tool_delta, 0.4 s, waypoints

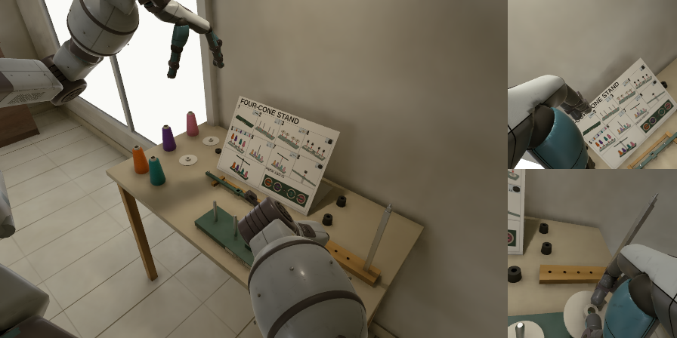R 121 658 499, -6 98 18, 95 0 31, 5, tips 24 39 134, 27 73 136, 9 55 85. L -151 308 846, 0 100 0, -79 0 -61, 119, tips 21 14 152, 30 -130 154, 6 -130 154. Base. Camera 789, 1 61 79, 100 -1 0

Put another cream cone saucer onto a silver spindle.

R495499536501500500495t500502499i500497499m500500500 L500500500 B500500500
